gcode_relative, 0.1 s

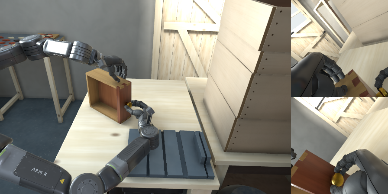R 594 -184 102, -17 99 0, 98 17 -7, 28, tips 16 26 124, 24 69 125, 6 69 125, -10 41 57, -22 41 52. L 592 -118 220, 34 -1 -94, -94 2 -34, 13, tips 15 -33 125, 21 -62 125, 4 -61 125, -13 -62 122, -28 -64 109. Base. Camera 96 -798 642, 59 61 -53, 73 -68 4

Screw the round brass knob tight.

T1 G91 G1 X0.0 Y0.0 Z0.0 A-0.1 B-0.3 C-0.1 S28.6
T1 M100 (thumb) -0.1 -1.0 0.0
T1 M100 (ring) 0.1 -0.2 1.8
T2 G91 G1 X0.0 Y0.0 Z0.0 A0.0 B0.0 C0.0 S20.3
